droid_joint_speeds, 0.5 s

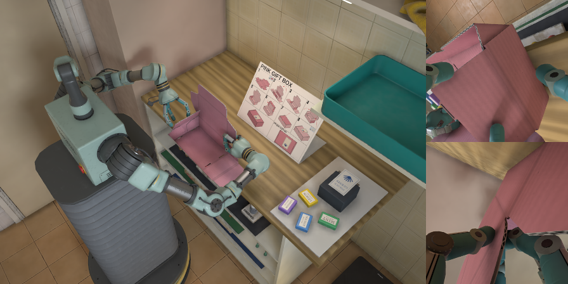R joints 33 30 -22 69 144 -97 -140, 533 -140 902, 5 98 -20, -99 7 9, 0, tips 0 -10 144, 3 3 141, -7 4 143. L joints 46 40 -48 113 114 -98 -5, 433 96 911, -3 -58 -81, 3 81 -58, 92, tips 0 54 147, 50 -29 147, -44 -25 146. Torso joints 386. Base. Camera -184 -1024 2191, 38 53 -76, 77 -63 -5

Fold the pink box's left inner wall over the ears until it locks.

[0.00, 0.00, 0.00, 0.00, 0.00, 0.00, 0.00, 0.95, 0.000, 0.000, 0.000, 0.000, 0.000, 0.000, 0.000, 0.000, 0.000, 0.08, -0.03, -0.12, 0.06, -0.06, -0.07, 0.20, 0.19, 0.000, 0.013, 0.000, 0.005, -0.003, 0.000, -0.023, -0.013, -0.002, 0.000, 0.000, 0.000, 0.000]
